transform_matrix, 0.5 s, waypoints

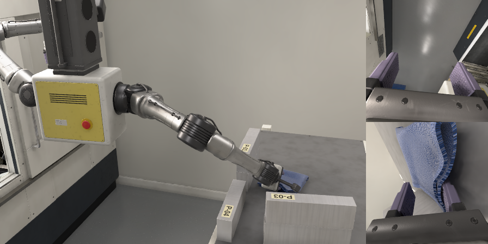R 66 -783 1303, 78 -25 -57, -54 18 -82, 50. L 368 316 1688, 0 0 -100, 0 -100 0, 94. Camera -1297 -765 2082, 90 24 -37, 25 -97 -3
right matrix: -0.308 -0.543 0.781 0.066 -0.951 0.176 -0.254 -0.783 0.001 -0.821 -0.571 1.303; gripper: 0.050
left matrix: 1.000 0.001 0.000 0.368 0.001 -1.000 0.000 0.316 0.000 0.000 -1.000 1.688; gripper: 0.094

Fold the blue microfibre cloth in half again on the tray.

right matrix: -0.339 -0.739 0.582 0.080 -0.941 0.272 -0.204 -0.789 -0.008 -0.617 -0.787 1.306; gripper: 0.040
left matrix: 1.000 0.001 0.000 0.368 0.001 -1.000 0.000 0.316 0.000 0.000 -1.000 1.687
